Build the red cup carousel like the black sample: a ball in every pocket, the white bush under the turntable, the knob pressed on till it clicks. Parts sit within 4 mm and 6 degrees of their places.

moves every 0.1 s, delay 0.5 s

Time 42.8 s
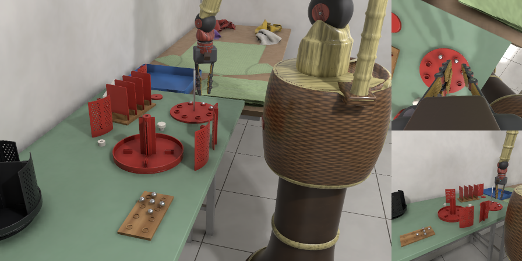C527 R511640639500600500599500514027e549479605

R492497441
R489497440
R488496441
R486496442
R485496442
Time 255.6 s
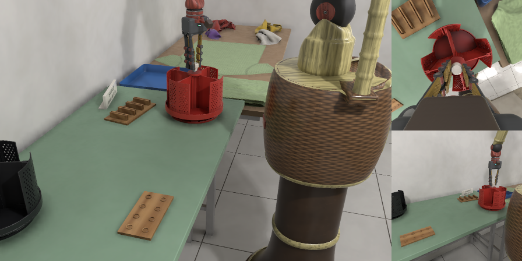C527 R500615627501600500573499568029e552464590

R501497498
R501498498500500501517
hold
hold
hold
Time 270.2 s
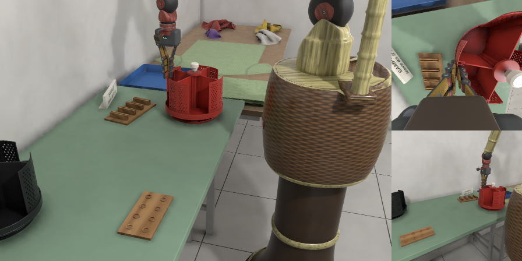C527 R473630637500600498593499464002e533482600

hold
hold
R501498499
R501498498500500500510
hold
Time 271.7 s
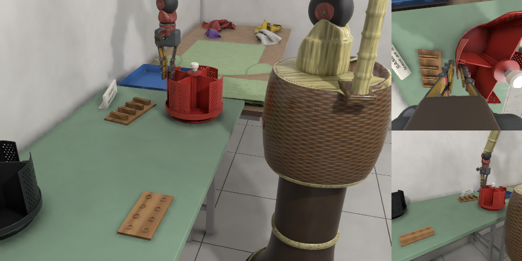C527 R473630636499600498595500469016e533482600

R500454499500500500530
R501447499
R501447498
R501450499
R501459499
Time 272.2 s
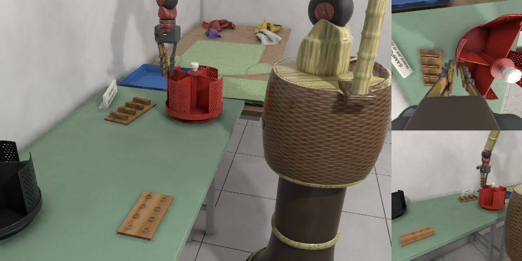C527 R473622636499600498595500469016e536477598

R500471500
R501484499
R501493499
hold
hold
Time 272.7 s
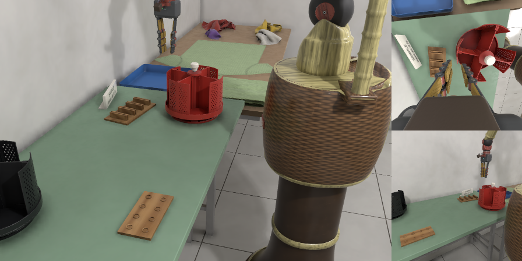C527 R473598636499600499595501469034e545466592

hold
hold
hold
hold
hold
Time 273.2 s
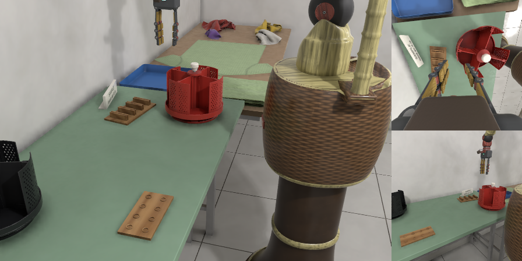C527 R473595636500600498595500469046e546464591

hold
hold
hold
hold
hold
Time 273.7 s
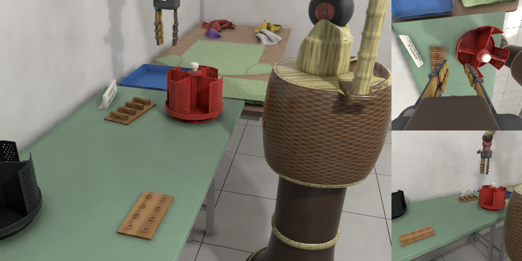C527 R473595636500600498595500469046e546464591

hold
hold
hold
hold
hold
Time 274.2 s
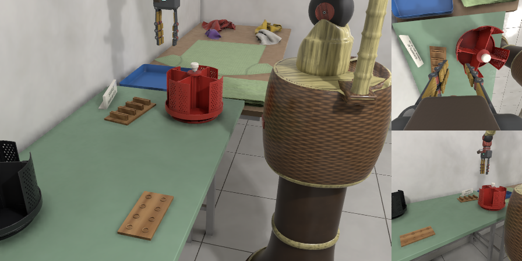C527 R473595636500600498595500469046e546464591

done
